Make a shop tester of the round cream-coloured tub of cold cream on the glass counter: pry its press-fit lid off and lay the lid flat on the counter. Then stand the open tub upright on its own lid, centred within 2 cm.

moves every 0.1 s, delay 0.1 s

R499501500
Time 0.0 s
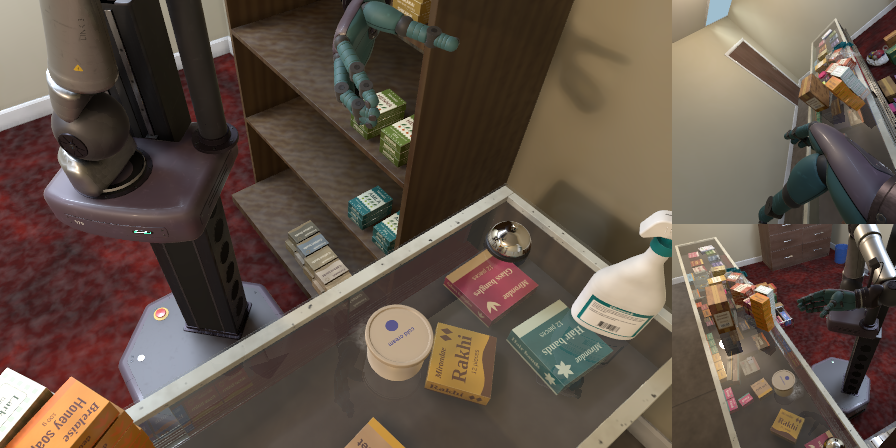C549 R519576369565510425425523438096t515488623i521606624m504606625r487607622l472604602e423548409

Rt500499499i500502499
Rt500492497i500509496m500505498r500503499
Rt498485492i500516491m500513492r500510495l499505497
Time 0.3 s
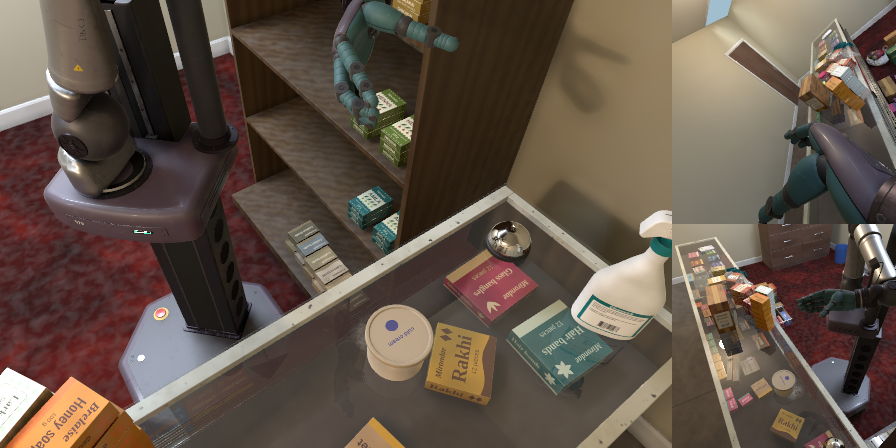C549 R519576369565510425425523438096t515488623i521606624m504606625r487607622l472604602e423548409

Rt499480487i500521485m500518487r500516490l499511492
Rt500484487i500515488m500518486r500516488l498517485
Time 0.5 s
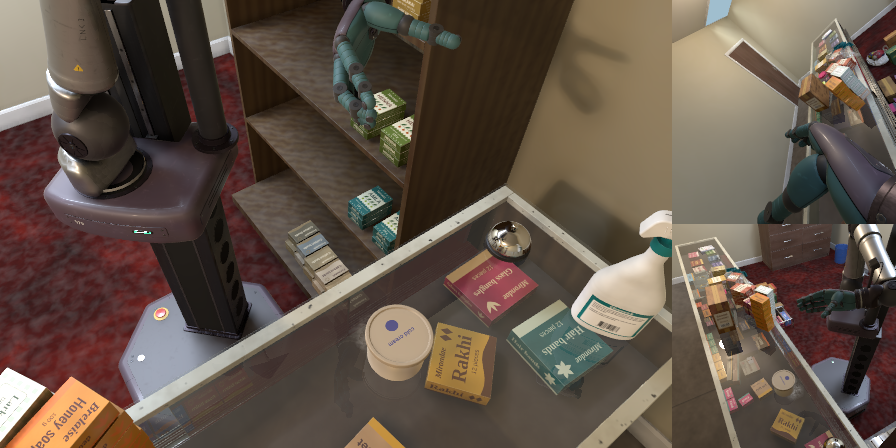C549 R519576369565510425425523438096t515480620i521612622m504612623r487610620l472605602e423548409

Rt500491492i500510490
Rt501496495i500506494m500506495r500508493
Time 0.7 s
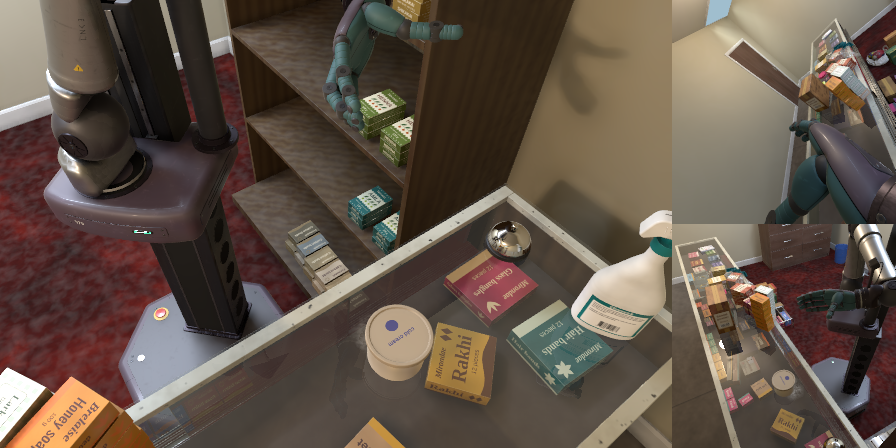C549 R519576369565510425425523438096t514468611i521624613m504624613r487622612l471615594e423548409

Rr500506495l500504495
Rl499504495
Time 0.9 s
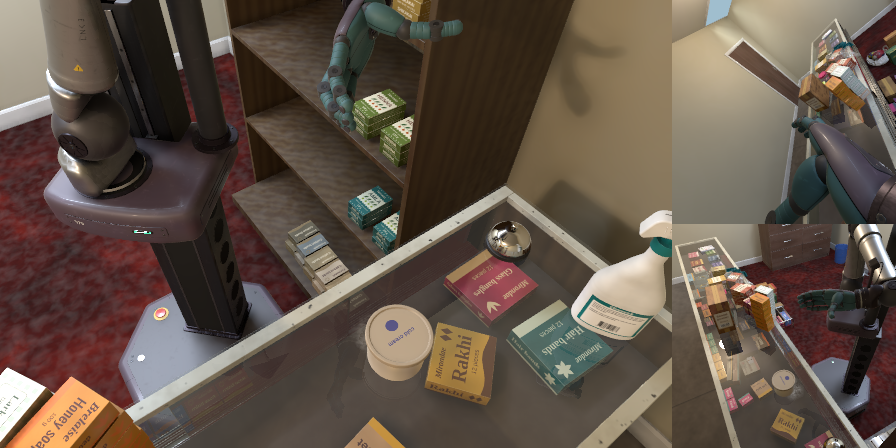C549 R519576369565510425425523438096t514464608i521629608m504629609r487627608l470621589e423548409

R497508498500498501500
R494520494500495504500
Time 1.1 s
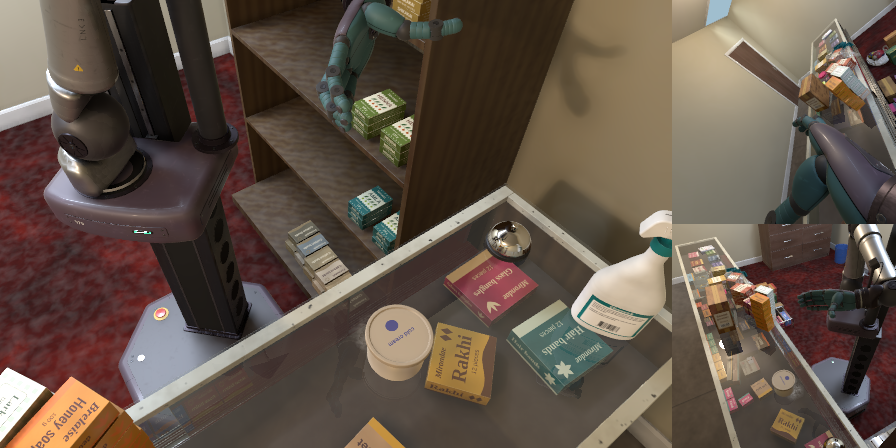C549 R519576369565510425425523438096t515464606i521630607m504630608r487630605l470622587e423548409

R489537489501490507500
R485552484501487511500
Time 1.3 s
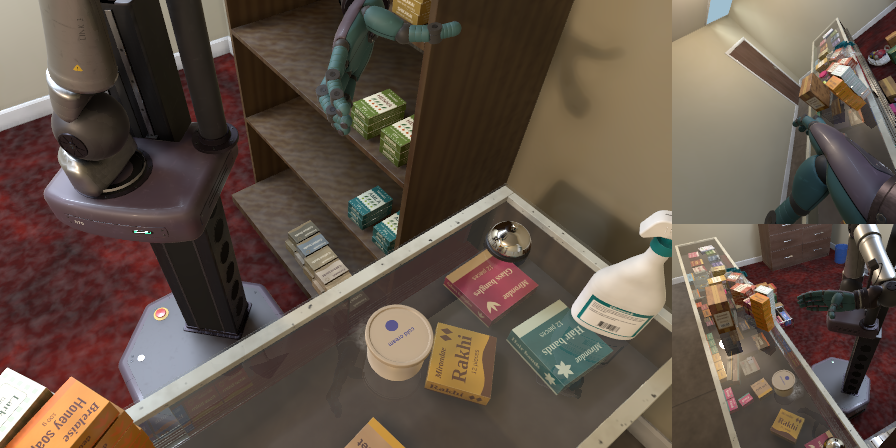C549 R519578368566511426426522437096t515464606i521630607m504630608r487631605l470623586e423548409

R482562481502484513500
R480567479502483514500
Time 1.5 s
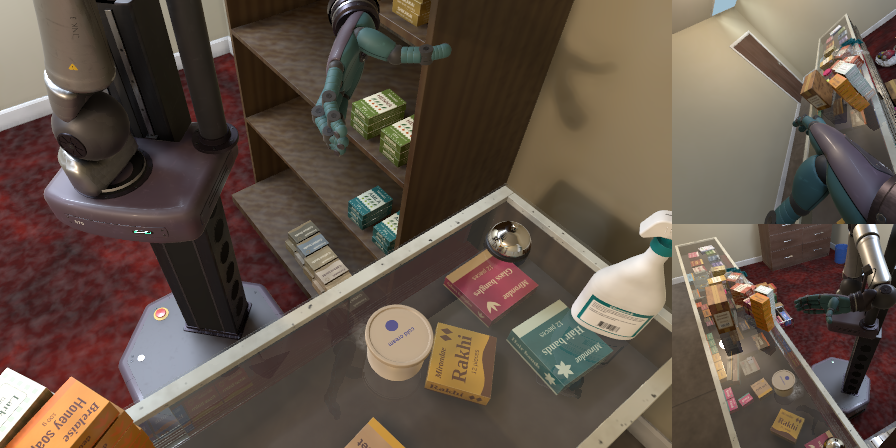C549 R518585366570515430429519432096t515464606i521630607m504630608r487631605l470623585e419547409

R479569478502482514500
R479570478502482515500
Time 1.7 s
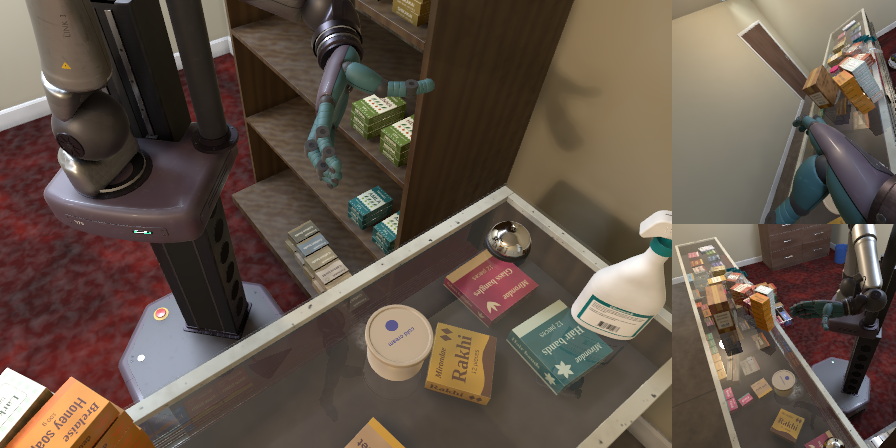C549 R515595363575520437434514426096t515464606i521630607m504630608r487631605l470623585e416546409

R479570479503482515500
R480570479503482515500
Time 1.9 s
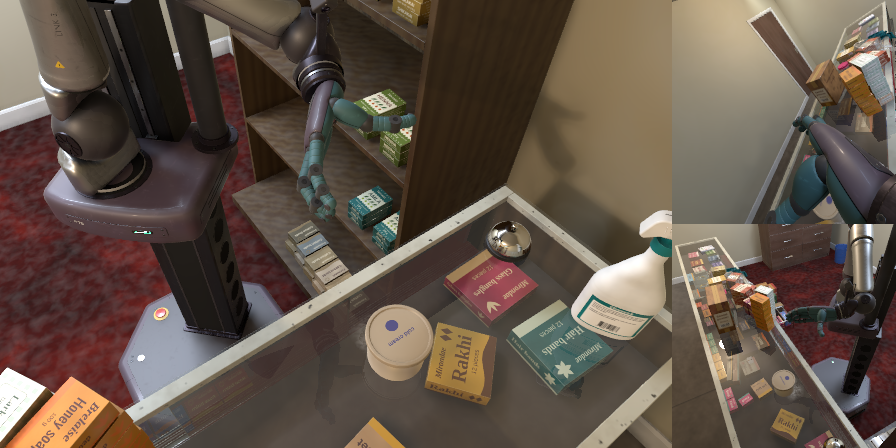C549 R512606360579526445441510420096t515464606i521630607m504630608r487631605l470623585e414546409

R482570479503482515500
R484570478502482515500
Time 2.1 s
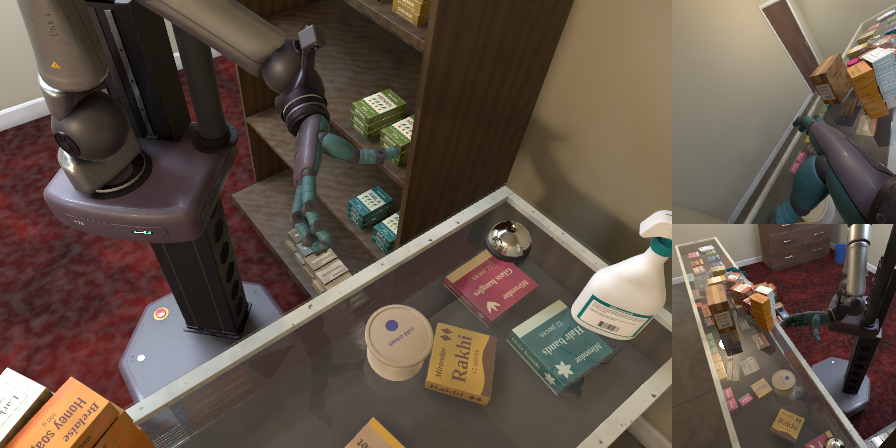C549 R510617357582533453448507415096t515464606i521630607m504630608r487631605l470623585e413545408

R487571478502482515500
R491571478502482515500
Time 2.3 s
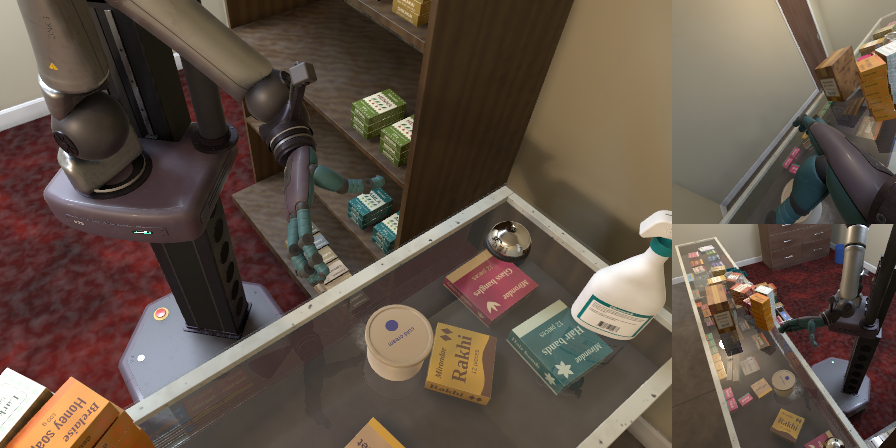C549 R507628354583540462457504410096t515464606i521630607m504630608r487631605l470623585e415546406

R494566480502483514500
R498556483502486512500e529514473
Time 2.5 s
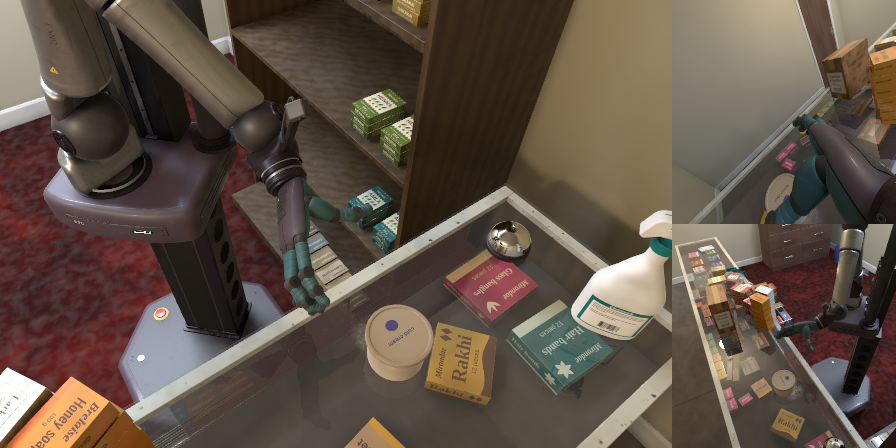C549 R506636351583545468463502407096t515464606i521630607m504630608r487631605l470623585e419547402

R500542488501489509500
R501527493501493505500
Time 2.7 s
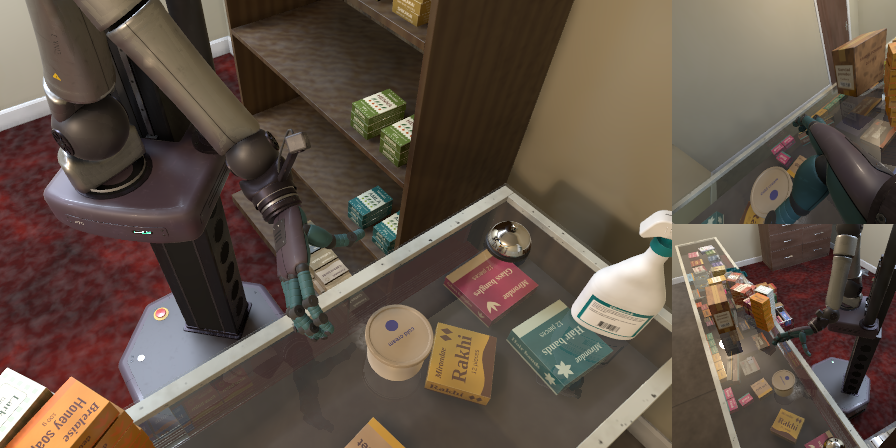C549 R505649348582553478474500404096t515464606i521630607m504630608r487631605l470623585e424550397

R501515496
hold
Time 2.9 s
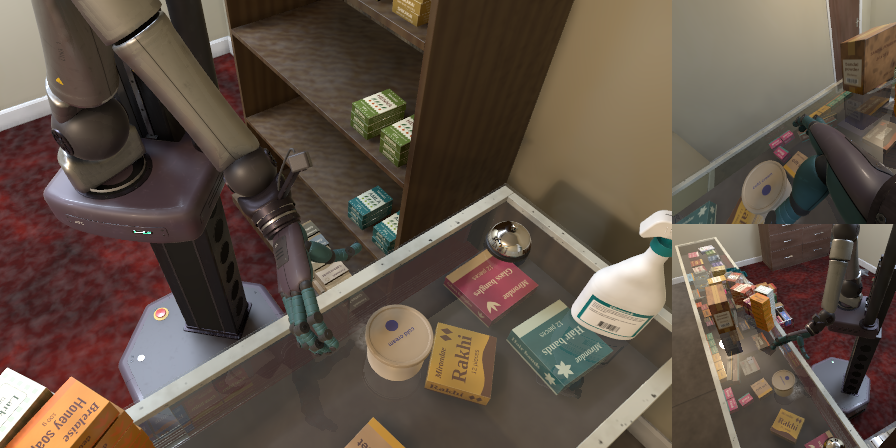C549 R506654346580557482478500402096t515464606i521630607m504630608r487631605l470623585e427551394

hold
hold
